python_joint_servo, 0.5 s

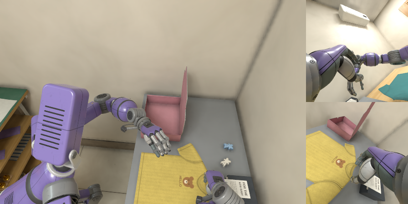R joints 128 45 -63 65 103 -87 -40, 633 -248 146, 0 0 -100, 47 89 1, 45, tips 15 17 124, 21 76 126, 4 77 125, -12 77 122. L joints 106 38 -56 115 115 -16 -24, 487 -90 260, 12 -89 -44, -16 42 -89, 45, tips 14 -17 124, 21 -77 125, 4 -77 125, -12 -78 122. Torso joints 243. Base. Camera 307 -447 1002, 26 62 -74, 93 -37 1
right.servo_j([2.227, 0.794, -1.092, 1.133, 1.802, -1.520, -0.706])
right.gripper.move(0.045)
right.move_thumb(0.015, 0.017, 0.124)
right.move_index(0.021, 0.076, 0.126)
right.move_middle(0.004, 0.077, 0.125)
right.move_ring(-0.012, 0.077, 0.122)
left.servo_j([1.856, 0.670, -0.983, 2.009, 2.012, -0.284, -0.426])
left.gripper.move(0.045)
left.move_thumb(0.014, -0.017, 0.124)
left.move_index(0.021, -0.077, 0.125)
left.move_middle(0.004, -0.077, 0.125)
left.move_ring(-0.012, -0.078, 0.122)
torso.move(0.243)
base.move(0.000, 0.000, 0.000)

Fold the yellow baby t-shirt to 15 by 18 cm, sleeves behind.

right.servo_j([2.193, 0.823, -1.132, 1.173, 1.822, -1.458, -0.718])
right.gripper.move(0.044)
right.move_middle(0.004, 0.076, 0.125)
left.servo_j([1.965, 0.575, -1.083, 1.935, 1.997, -0.563, -0.448])
left.gripper.move(0.044)
left.move_thumb(0.015, -0.017, 0.124)
left.move_middle(0.004, -0.076, 0.125)
left.move_ring(-0.012, -0.077, 0.122)
